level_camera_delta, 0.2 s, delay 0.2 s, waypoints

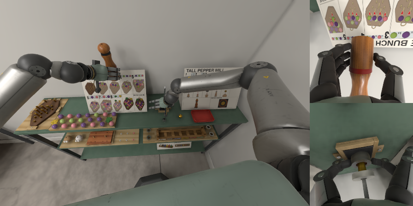R 62 612 497, -13 89 45, -99 -12 -5, 43, tips 0 -31 129, 23 102 130, 0 29 131, -23 102 130. L -242 332 514, 25 53 81, -96 0 29, 52, tips 0 36 145, 23 -31 146, 0 -33 146, -23 -30 146. Base. Camera 634, 0 76 65, 100 0 0

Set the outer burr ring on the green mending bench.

R500500500499499500482t500510498i500494504m500490496r500494504 L499500499500499500485t500471493i500515497m500516496r500513497 B500500500
